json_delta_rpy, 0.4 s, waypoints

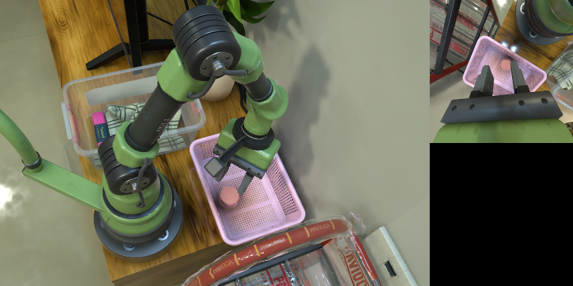R 100 -150 173, -37 4 -93, 10 100 0, 35. Camera -228 -199 888, 46 13 -88, 41 -91 8

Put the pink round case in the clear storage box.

{"arm": {"position": {"x": 11.5, "y": 3.5, "z": -46.4}, "rotation": {"roll": 0.8, "pitch": 4.0, "yaw": -26.7}, "grip": 0.82}}
